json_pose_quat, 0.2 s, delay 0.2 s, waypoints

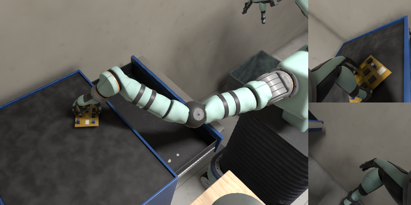R 367 3 1127, -7 0 -100, 100 0 -7, 81, tips 13 -10 103, 18 89 104, 3 90 105. L 453 780 978, 1 0 -100, -57 -82 0, 42, tips 14 -5 102, 12 -81 101, 5 -38 53. Camera -149 1050 1824, 45 -45 -77, -64 -76 7
{"right": {"position": [0.367, 0.003, 1.127], "rotation": [0.023, -0.706, -0.707, 0.025], "gripper": 0.081, "thumb": [0.013, -0.010, 0.103], "index": [0.018, 0.089, 0.104], "middle": [0.003, 0.090, 0.105]}, "left": {"position": [0.453, 0.780, 0.978], "rotation": [0.000, 0.955, -0.296, 0.004], "gripper": 0.042, "thumb": [0.014, -0.005, 0.102], "index": [0.012, -0.081, 0.101], "middle": [0.005, -0.038, 0.053]}}

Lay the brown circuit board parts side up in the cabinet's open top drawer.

{"right": {"position": [0.368, 0.003, 1.128], "rotation": [0.022, -0.706, -0.707, 0.024]}, "left": {"position": [0.454, 0.780, 0.978], "rotation": [-0.001, 0.957, -0.292, 0.004], "gripper": 0.027, "thumb": [0.013, -0.013, 0.101], "index": [0.014, -0.063, 0.101], "middle": [0.005, -0.037, 0.053]}}
